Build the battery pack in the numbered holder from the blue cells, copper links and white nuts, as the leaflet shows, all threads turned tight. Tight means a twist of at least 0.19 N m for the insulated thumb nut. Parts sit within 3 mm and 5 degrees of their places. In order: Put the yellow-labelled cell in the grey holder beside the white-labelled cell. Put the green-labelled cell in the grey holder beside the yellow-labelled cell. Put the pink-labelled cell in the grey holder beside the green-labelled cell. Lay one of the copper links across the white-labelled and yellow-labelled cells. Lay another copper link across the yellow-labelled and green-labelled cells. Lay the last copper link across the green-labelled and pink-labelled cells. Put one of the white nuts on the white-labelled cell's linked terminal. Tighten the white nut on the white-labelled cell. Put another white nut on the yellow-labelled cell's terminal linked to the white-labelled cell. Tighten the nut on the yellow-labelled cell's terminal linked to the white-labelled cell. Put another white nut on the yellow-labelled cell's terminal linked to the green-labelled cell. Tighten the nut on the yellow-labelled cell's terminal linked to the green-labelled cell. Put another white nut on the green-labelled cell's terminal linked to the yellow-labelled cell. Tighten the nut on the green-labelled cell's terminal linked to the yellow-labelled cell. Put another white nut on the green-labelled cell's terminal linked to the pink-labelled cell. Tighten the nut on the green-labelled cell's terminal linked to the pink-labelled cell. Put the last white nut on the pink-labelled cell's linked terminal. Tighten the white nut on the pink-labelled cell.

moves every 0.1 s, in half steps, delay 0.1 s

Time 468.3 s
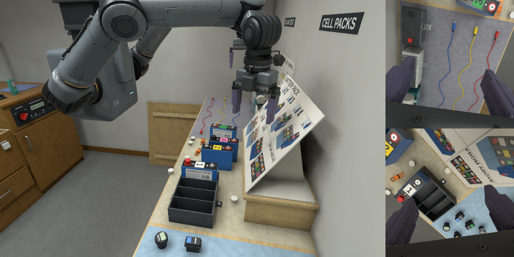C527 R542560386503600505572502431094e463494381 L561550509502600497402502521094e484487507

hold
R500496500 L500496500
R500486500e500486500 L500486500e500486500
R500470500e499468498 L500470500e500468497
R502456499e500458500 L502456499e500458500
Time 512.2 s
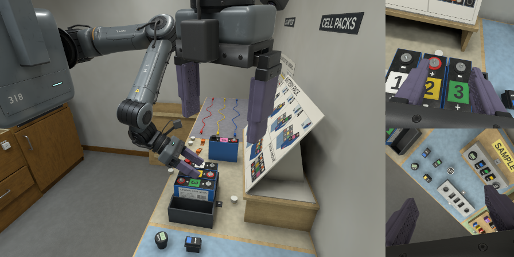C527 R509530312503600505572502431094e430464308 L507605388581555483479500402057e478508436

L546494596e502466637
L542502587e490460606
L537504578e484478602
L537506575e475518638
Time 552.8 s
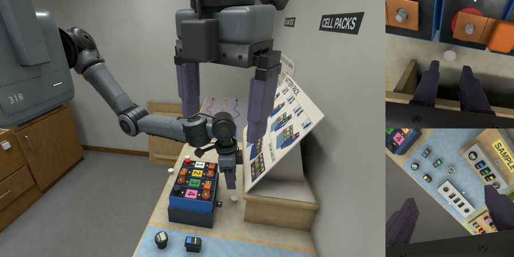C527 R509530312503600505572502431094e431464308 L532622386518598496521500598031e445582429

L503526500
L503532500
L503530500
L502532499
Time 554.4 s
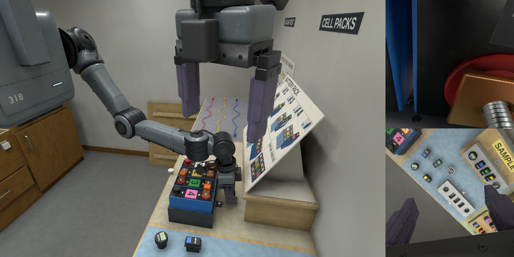C527 R509530312503600505572502431094e431464308 L533639386518598496521500598031e443582425

hold
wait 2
L498500501500500500493
L498500501500500500504
L500500500
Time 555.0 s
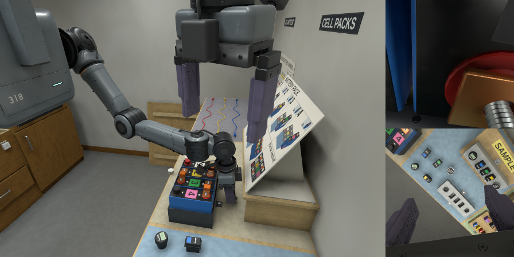C527 R509530312503600505572502431094e431464308 L533639386518598496521500598022e443582425

hold
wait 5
Le500508516
Le500510526
Le502508524
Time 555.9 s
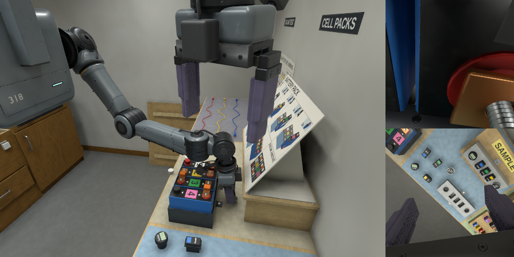C527 R509530312503600505572502431094e431464308 L533639386518598496521500598022e443583427

L500500500e503506520
L500500500e505504519
Le508500517
Le510498515
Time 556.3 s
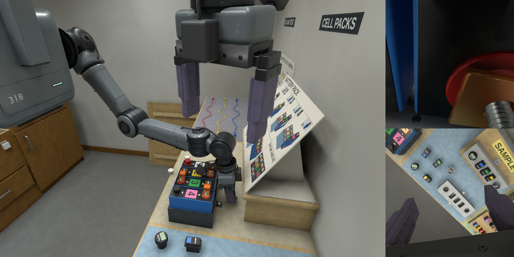C527 R509530312503600505572502431094e431464308 L533639386518598496521500598022e444584432

Le511496514
Le516492513
Le517488512
Le520486512
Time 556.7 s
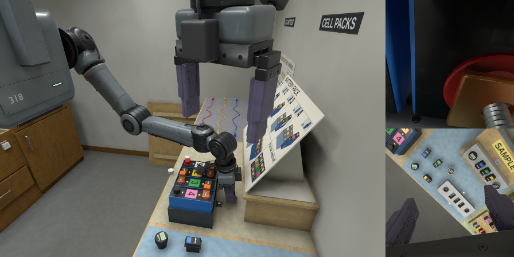C527 R509530312503600505572502431094e431464308 L533639386518598496521500598022e446583435

L500500500500500500500e523484512
Le526482510
Le529478510
Le530474509
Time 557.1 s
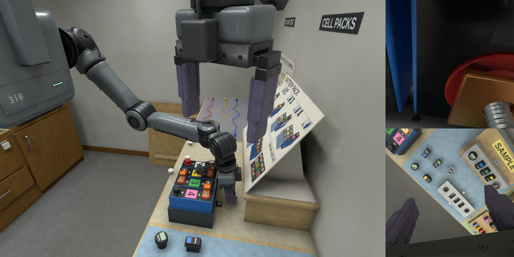C527 R509530312503600505572502431094e431464308 L533639386518598496521500598022e451580437

Le530470509
Le533468509
Le533466509
L500500500e532464508
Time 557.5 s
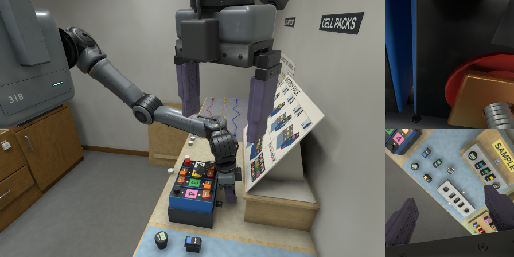C527 R509530312503600505572502431094e431464308 L533639386518598496521500598022e458573440

Le531462506
Le529462505
L500496500e527464504
L500474500e518474503
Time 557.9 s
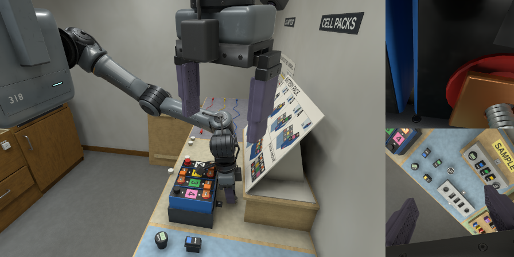C527 R509530312503600505572502431094e431464308 L533639386518598496521500598022e464566441

L498450501e511482504
L495426504e512482506
L495414504500504500500e526458513
L499426498499504498500e540428524
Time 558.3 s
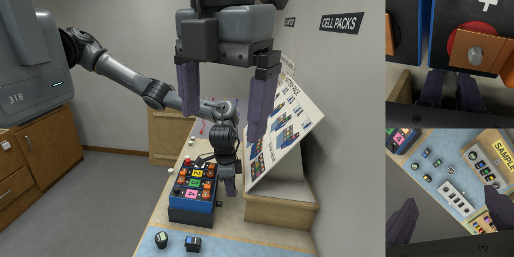C527 R509530312503600505572502431094e431464308 L532629386518598496521500598022e468561443

L495456507500502500500e542418530
L488478514502502503500e527442527
L490480513e515466519
L494476505e511470514
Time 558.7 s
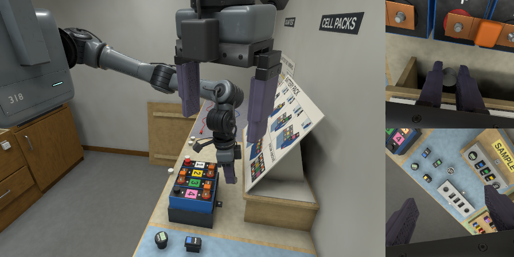C527 R509530312503600505572502431094e431464308 L531618388519598496523500597022e475547449

L495474504498502501500e511468514
L495474507e510470515
L488464514500504500500e511460530
L473442527500510500500e516436552
